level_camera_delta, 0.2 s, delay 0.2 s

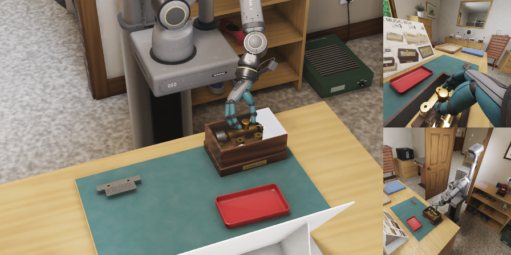R 108 1100 1313, 28 80 -54, -88 -1 -47, 35, tips 13 16 104, 20 63 105, 5 64 105. Base. Camera 1221, -2 65 76, 100 3 0

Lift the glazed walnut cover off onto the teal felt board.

R500501499500500500492t500504500i500495500m500495500
